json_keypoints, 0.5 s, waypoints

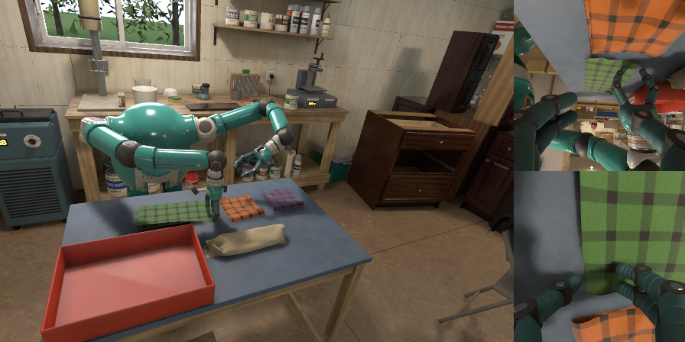R 522 156 25, -6 -1 -100, -100 5 6, 38, tips 0 -28 145, 12 27 147, -12 27 146. L 429 299 147, 1 -81 -59, 100 2 0, 49, tips 0 34 146, 12 -33 147, -12 -32 147. Base. Camera 1376 -113 689, -79 40 -46, 40 91 11
{"right": {"points": [529.0, 157.0, 144.6, 550.6, 154.9, 23.1, 492.7, 157.6, 26.6], "thumb": [0.0, -28.3, 145.4], "index": [11.5, 27.1, 146.7], "middle": [-11.5, 26.7, 146.3]}, "left": {"points": [427.9, 395.2, 218.0, 463.9, 299.2, 146.7, 394.7, 297.9, 147.1], "thumb": [0.0, 33.6, 145.5], "index": [11.5, -32.9, 146.6], "middle": [-11.5, -32.4, 146.7]}, "base": [0.0, 0.0, 0.000]}

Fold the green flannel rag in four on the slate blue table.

{"right": {"points": [529.5, 157.3, 135.4, 551.2, 155.1, 13.9, 493.3, 157.8, 17.4], "thumb": [0.0, -28.4, 145.4], "index": [11.5, 26.6, 146.6], "middle": [-11.5, 26.8, 146.3]}, "left": {"points": [428.1, 395.1, 218.2, 464.1, 299.2, 146.7, 394.6, 298.0, 147.1], "thumb": [0.0, 33.5, 145.6], "middle": [-11.5, -32.6, 146.8]}}
